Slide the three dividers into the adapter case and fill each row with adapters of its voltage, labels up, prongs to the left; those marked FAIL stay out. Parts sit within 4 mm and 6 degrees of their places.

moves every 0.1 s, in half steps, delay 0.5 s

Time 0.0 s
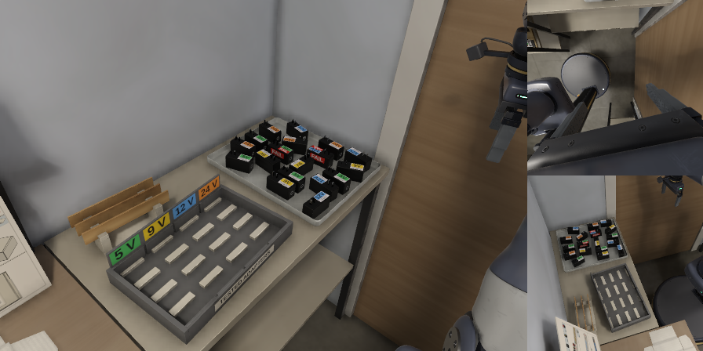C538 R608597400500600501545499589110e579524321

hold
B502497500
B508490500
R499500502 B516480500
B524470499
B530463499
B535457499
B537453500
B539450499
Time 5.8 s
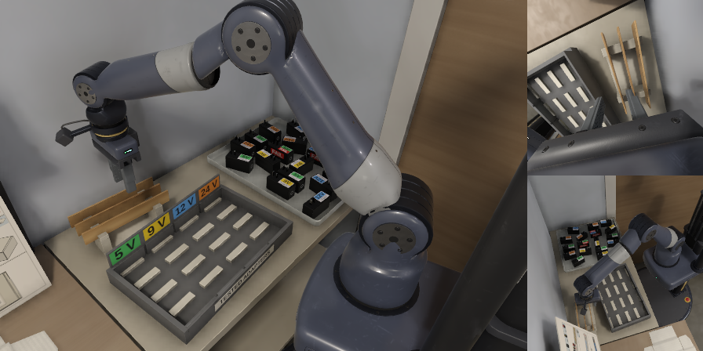C538 R429641414501600500429501571040e501547389

hold
R504496500
hold
hold
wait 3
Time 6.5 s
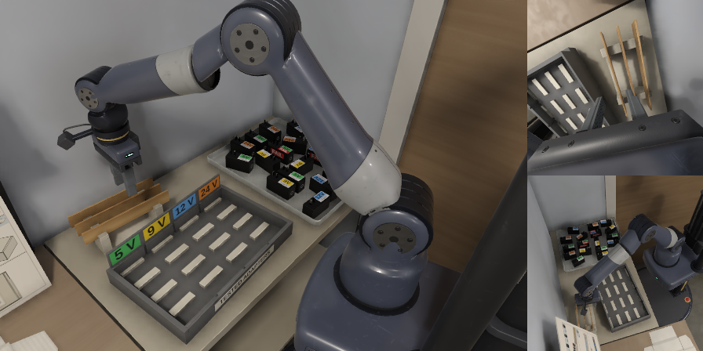C538 R429642414500600500429500571040e501547389

hold
R498514499500500500480
R495534497
R489554495
R487564494
R490570496
R497560498
R501544498
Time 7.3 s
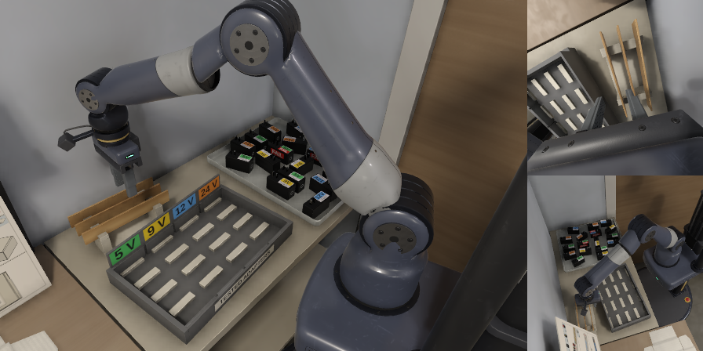C538 R429644414500600500429500571040e501547389

R503524499
R504510500
hold
hold
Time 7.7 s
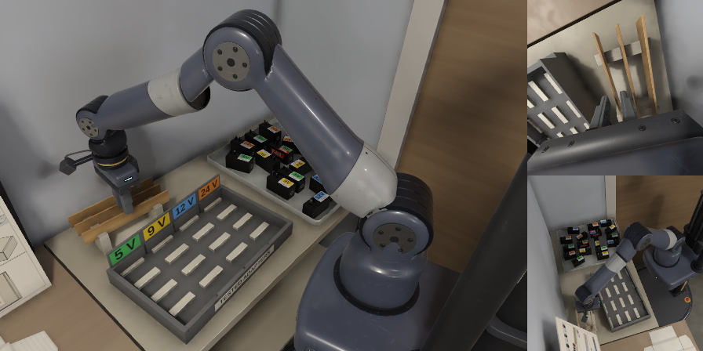C538 R426658413500600500430501571020e495553391

R502498501500500500480
hold
hold
hold
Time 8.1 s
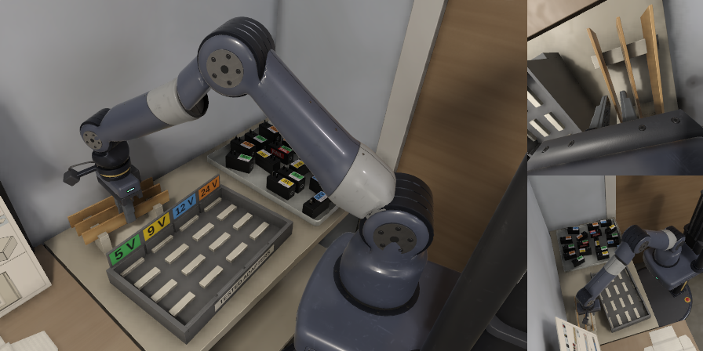C538 R427663413500600500429500571020e492556391

hold
hold
R503480499
R504458500
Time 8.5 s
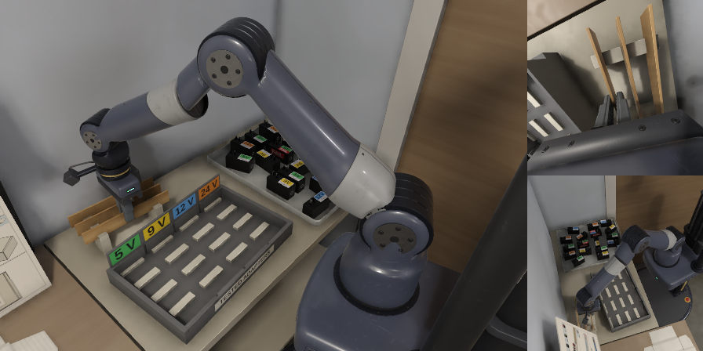C538 R427664413500600500429501571005e492556391

R517436499502510501500
R533426500500522500500
R557438501500536500500
R577464502500548500500
R584484502500554500500
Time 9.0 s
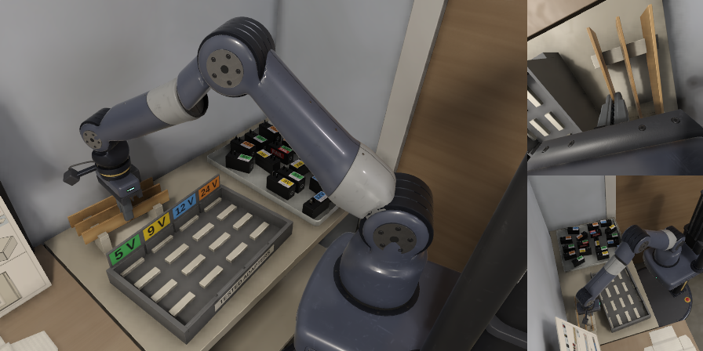C538 R427662413500600500429501571003e493556391

R586492503500556500500
R586498503501556498500
R586498503501554498500
R584498502498554499500
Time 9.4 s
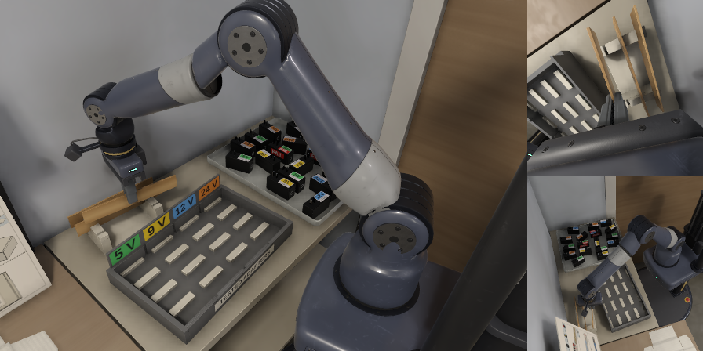C538 R433649413500600500441500581003e502546389

R584498502500556500500
R584500502500556500500
R584502502500554500500
R583508501500554500500
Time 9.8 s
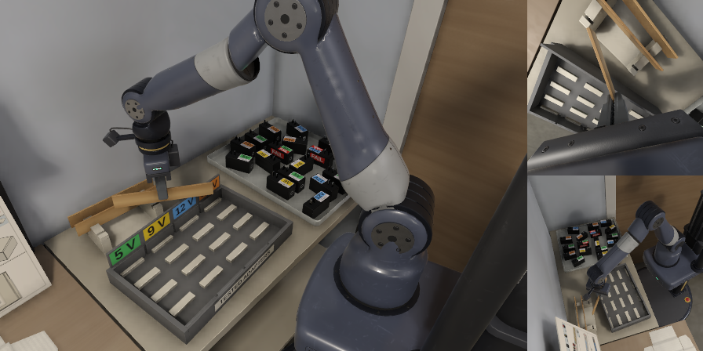C538 R451647414500600500479500598003e514537388

R580518501501552498500
R558540502501538498500
R532556502500522500500
R516550501
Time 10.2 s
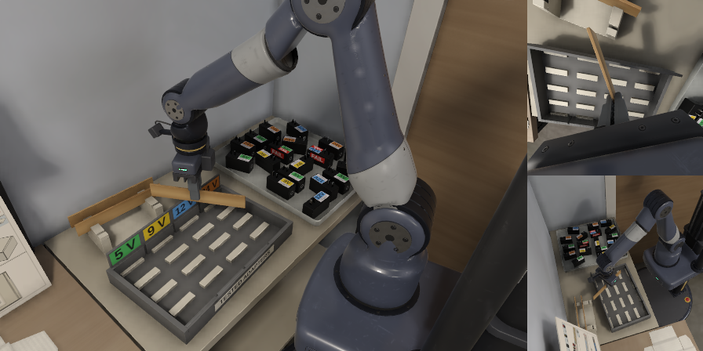C538 R470647414500600500521500598003e526531386

R504532500500502500500
R500514500
R500504500
hold
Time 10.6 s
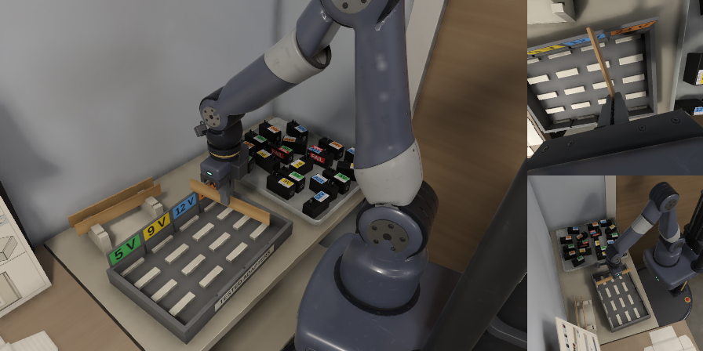C538 R485651414500600500554500584003e532528385

hold
hold
hold
hold
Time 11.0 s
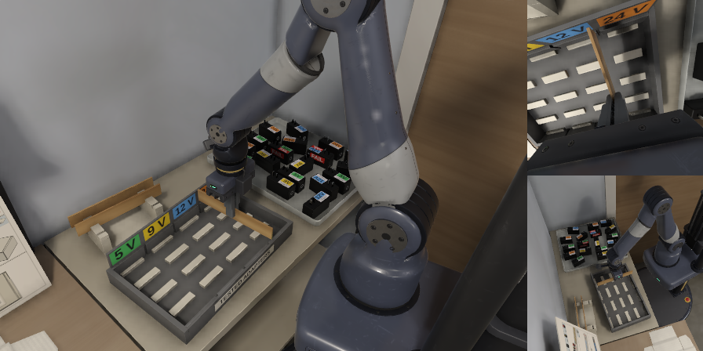C538 R487659414500600500558500582003e528530389

hold
R499500502
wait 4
R501498498
hold
hold
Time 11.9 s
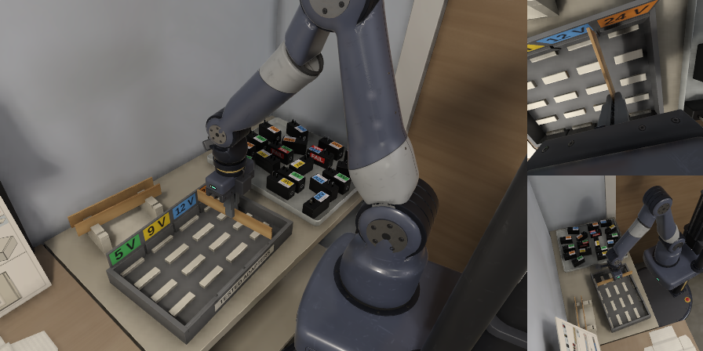C538 R487659414500600500557500582003e528531389

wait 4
R498508506500502500500
R495516511500504500500
R495518508500504500500
R497514505
R501508503
hold
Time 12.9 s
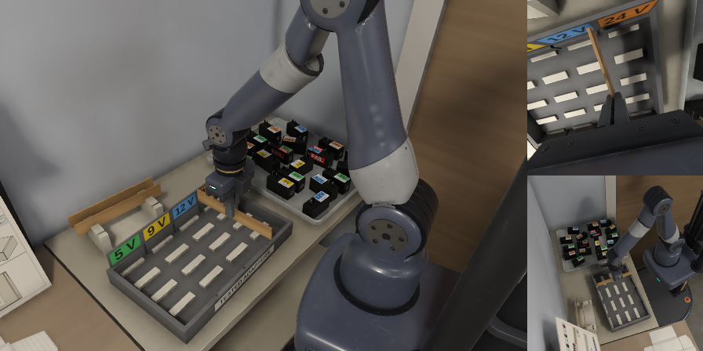C538 R487659414500600500558500582003e528531389

hold
hold
R500506500
R500512500
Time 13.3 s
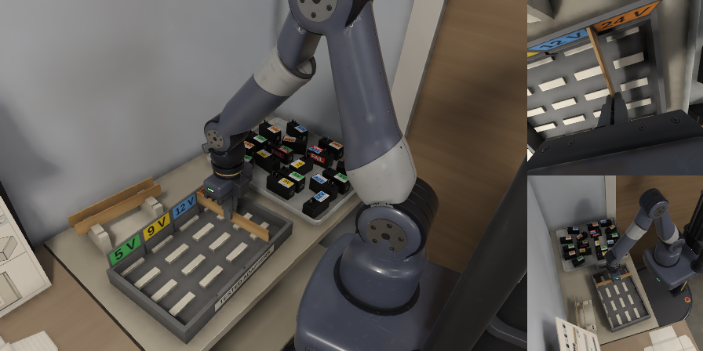C538 R486663416500600500559500581003e524533391

R500520500
R503524499
R503528499
R502528501
R500524500
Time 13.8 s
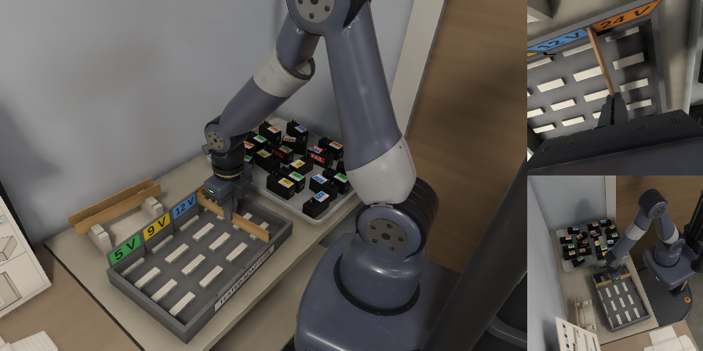C538 R486664416500600500559500581003e524533392

R500518500
R501510498
hold
R502502501
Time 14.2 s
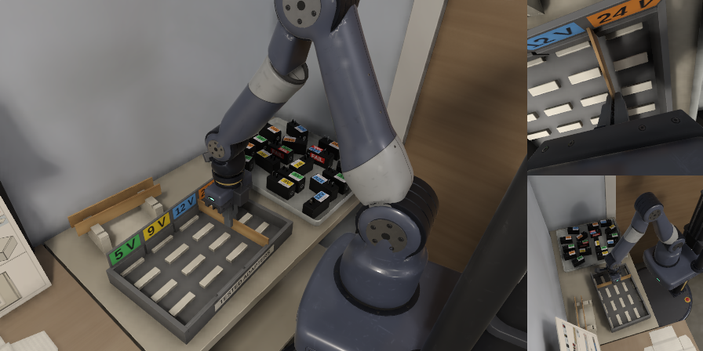C538 R486669416500600500559500581003e520535394

hold
R500500500
hold
hold
hold
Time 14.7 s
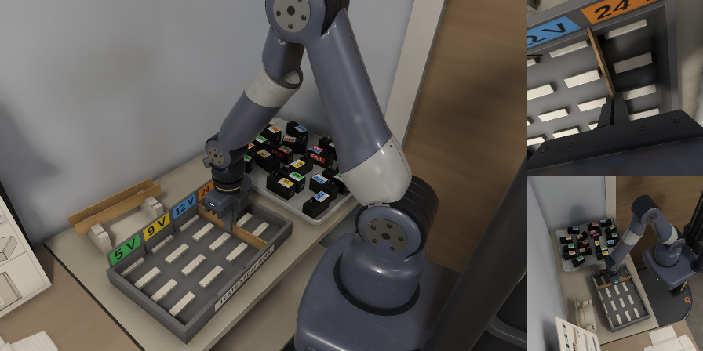C538 R486672416500600500559500581003e517538396

hold
hold
hold
hold
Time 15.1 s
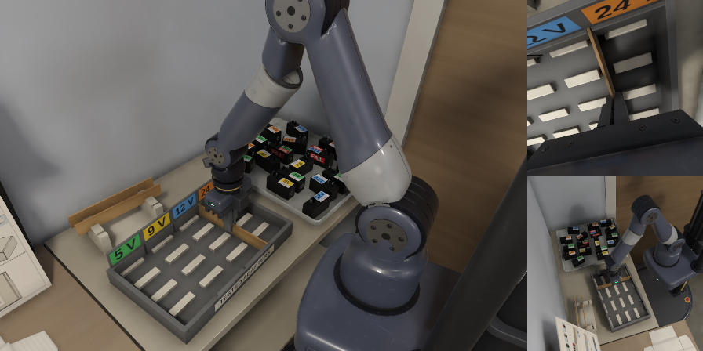C538 R486672415500600500559500581003e517538396

R502500501500500500537
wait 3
R501498498
hold
hold
R502488501
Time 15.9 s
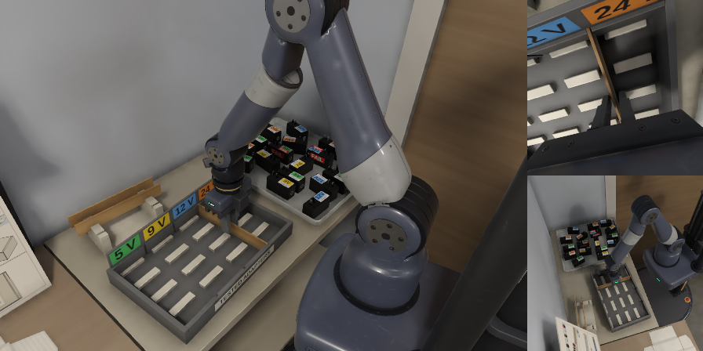C538 R486673416500600500559500581021e517538396

R502470501
R502444501500498500500
R498420499500494500500
R486400500500480500500
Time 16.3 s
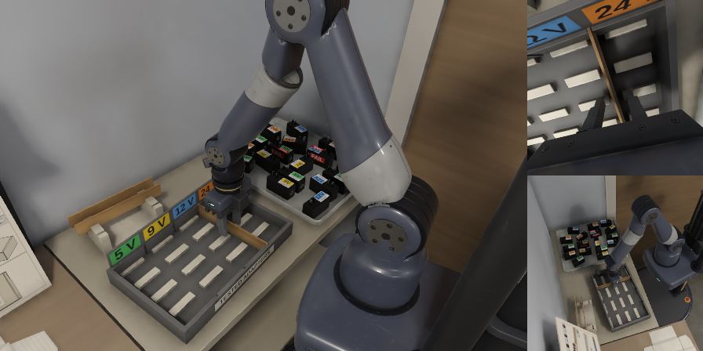C538 R486672415500600500559500581040e517538396

R471392501500460500500
R448400503498444499500
R421418504498438499500
R399448506498436499500
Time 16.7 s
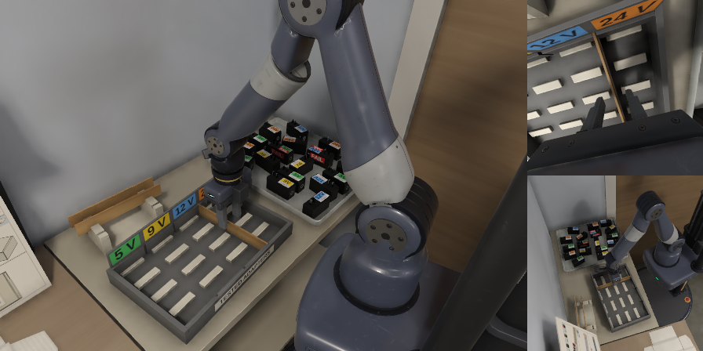C538 R486664416500600500558500581040e521534393

R387474506500436500500
R381492505500436500500
R380498506499436502500
R381502507499436502500
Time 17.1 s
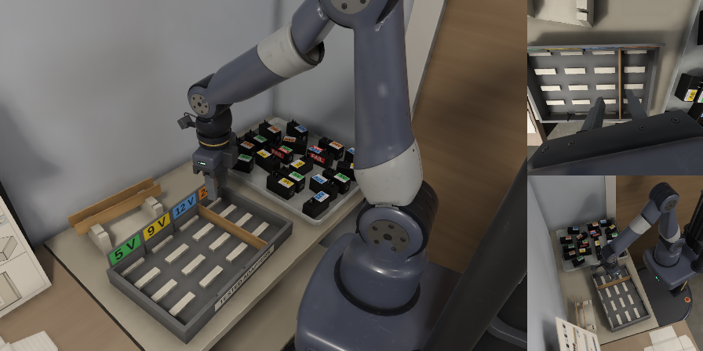C538 R477642416500600500530500595040e532528385

R382502506499436502500
R388506504499438502500
R400510505499444502500
R430520505502460501500
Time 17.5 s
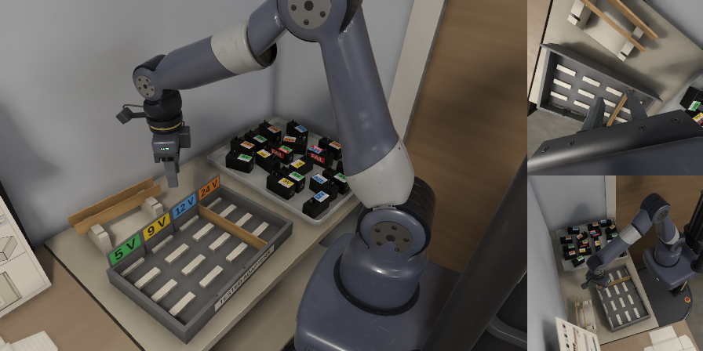C538 R452637417501600500482500598040e520533387

R467532503502480501500
R494526501
R502512501
hold
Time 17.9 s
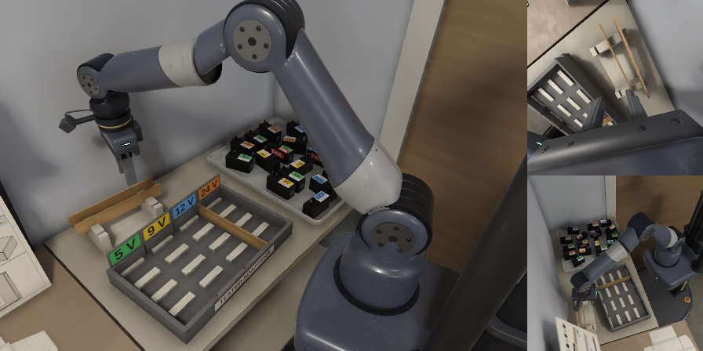C538 R427638419501600499440501580040e502546391

hold
hold
hold
hold
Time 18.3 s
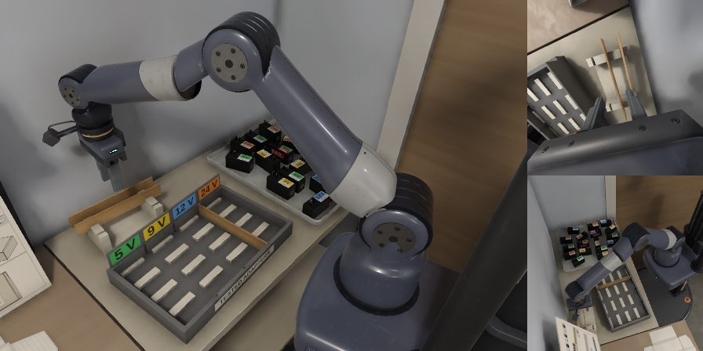C538 R420644419501600500429500571040e494555392

R504498500
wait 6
R503512502499500502480
R503530502
R505548503500500500500
R506560502
R506562502
R503556502
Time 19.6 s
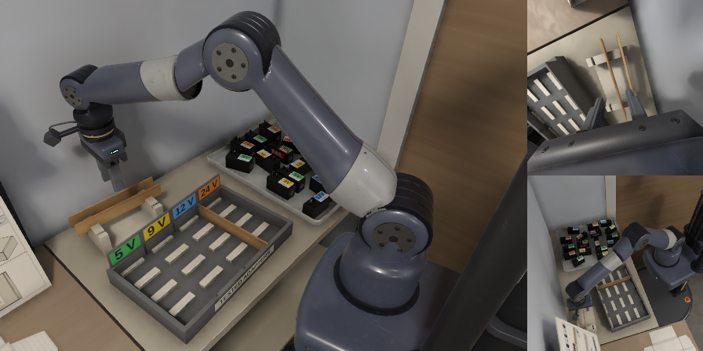C538 R420644419500600500429500571040e494554392

R502538501
R503522499
R503508499
hold
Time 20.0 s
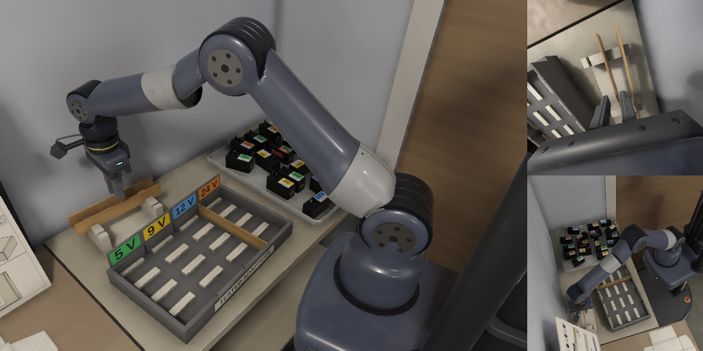C538 R421654420500600500429500571020e492558394

hold
R500498500500500500480
hold
hold
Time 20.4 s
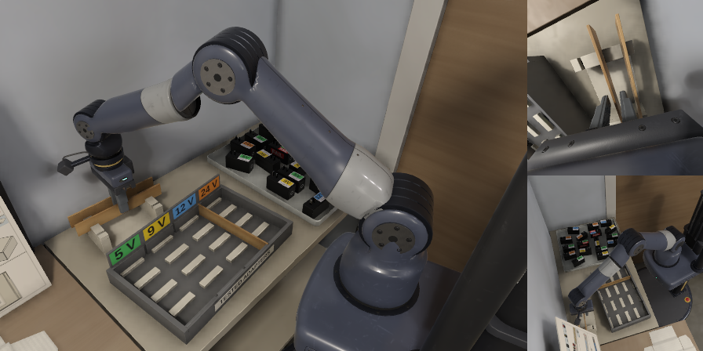C538 R421663420500600500430500571020e490561395

hold
hold
hold
hold
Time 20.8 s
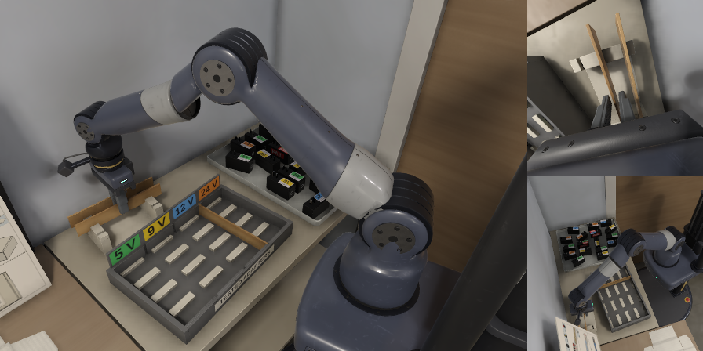C538 R421663420500600500430500571012e489561395

hold
R503480499
R506458499500502500500
R516436494500510500500
R531428489500520500500
R551438480500536500500
R568462472500550500500
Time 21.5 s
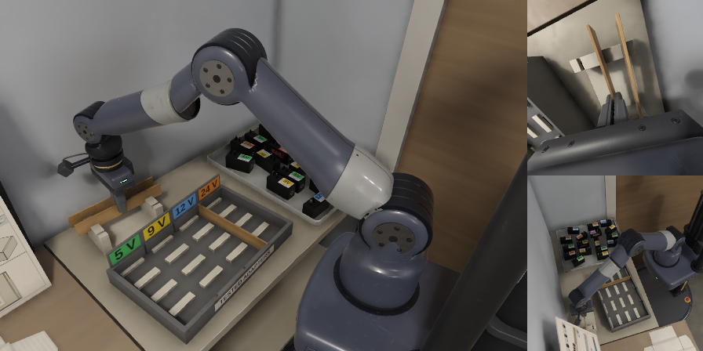C538 R421663420500600500429500571003e489561395

R574484469500554500500
R575492467500554500500
R575496467500556500500
R575498467500556500500
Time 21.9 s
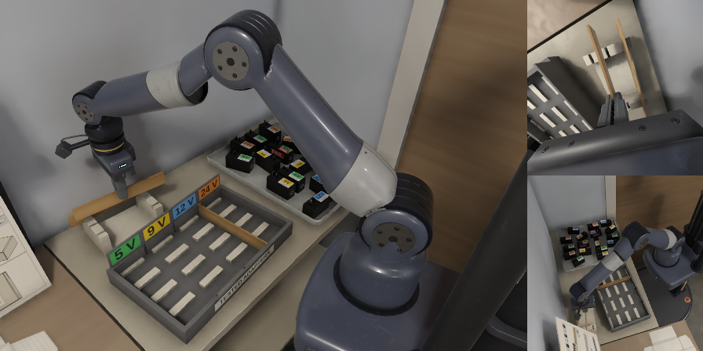C538 R425650418500600500438500578003e495554393

R574500469500554500500
R574500469500554500500
R576500470500556500500
R577502469498556499500
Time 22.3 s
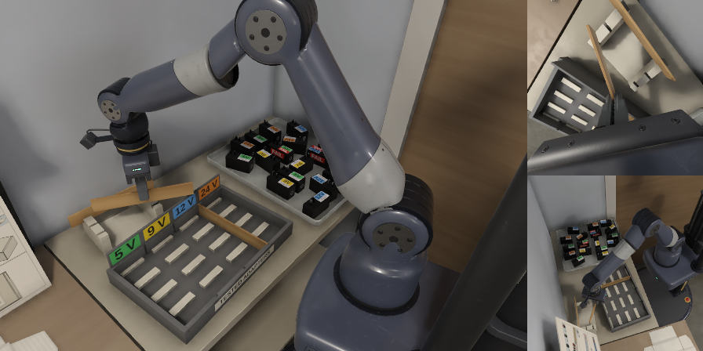C538 R441646411500600500474500597003e506542388

R575508467498554499500
R569518470500552500500
R552538478500540500500
R531554489500522500500
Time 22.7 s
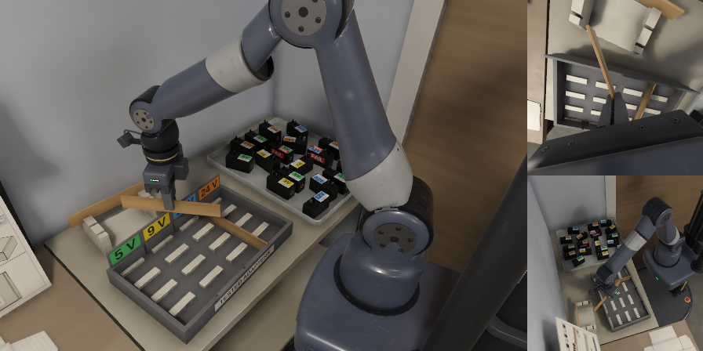C538 R457646404500600500515500599003e517534383

R512548496501510498500
R504532498
R500516500500500500500
R502504501
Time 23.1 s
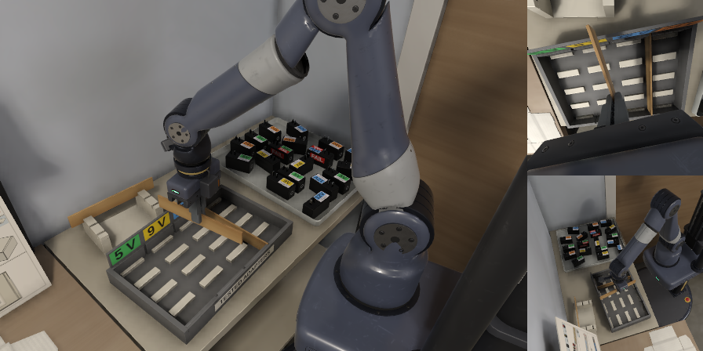C538 R472650397499600500552500585003e527529380

hold
hold
hold
hold
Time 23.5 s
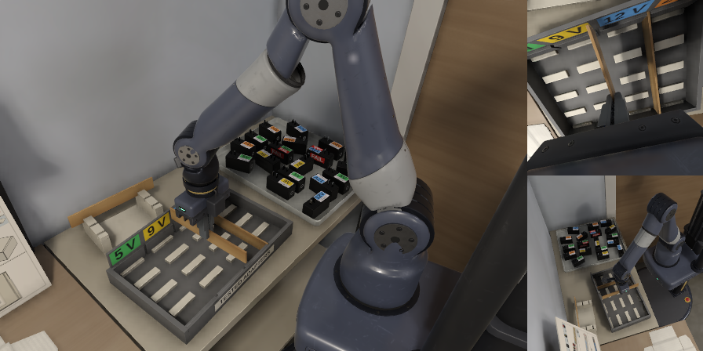C538 R475659396500600500558499581003e522531381

hold
R499500502
hold
hold
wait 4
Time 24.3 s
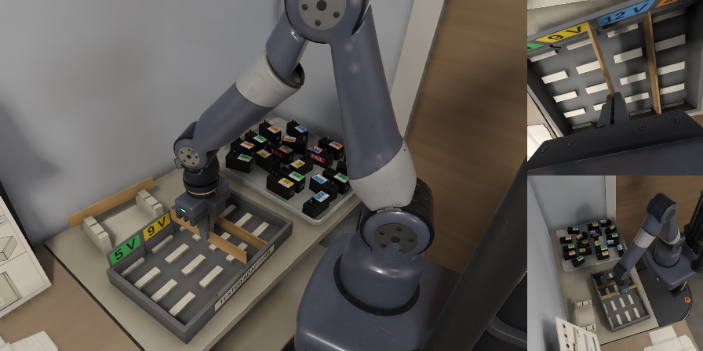C538 R475659396500600500558500582003e522532381

R500506504500502500500
R497514508500504500500
R498518506
R500514504
R501508503
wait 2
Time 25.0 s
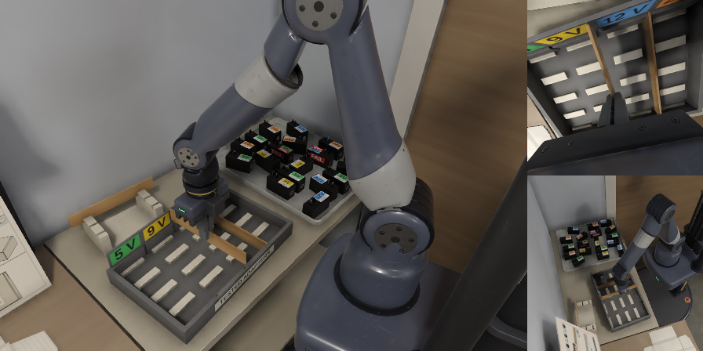C538 R474660397500600500559500581003e521532381

hold
R503504499
R501512498
R500520500
